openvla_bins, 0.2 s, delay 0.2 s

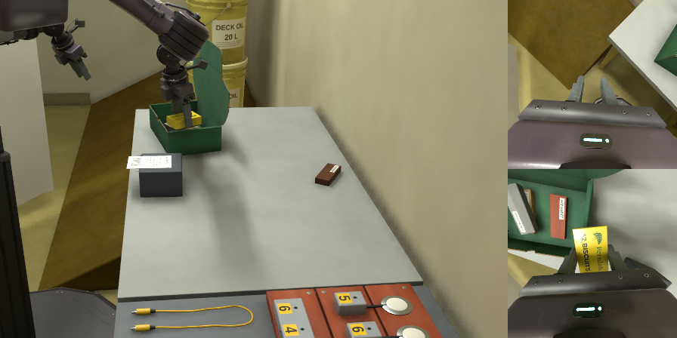R -204 -144 1816, 11 85 51, 58 37 -73, 54. L -565 -313 2089, 28 66 70, 74 31 -60, 30. Base. Camera 776, 3 -90 -43

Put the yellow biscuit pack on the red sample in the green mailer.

128 125 162 127 144 134 120 128 128 128 128 128 128 71 128 128 128
